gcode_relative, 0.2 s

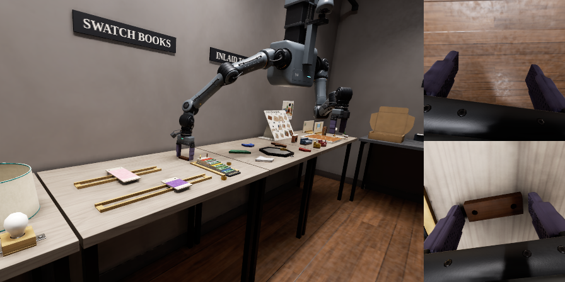R -95 -757 19, 0 -2 -100, -94 -34 1, 89. L 390 -44 223, 0 0 -100, 0 100 0, 94. Base. Camera 1057 -1362 382, -81 55 -20, 55 83 6

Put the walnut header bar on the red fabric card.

T1 G91 G1 X-0.1 Y-0.1 Z-2.4
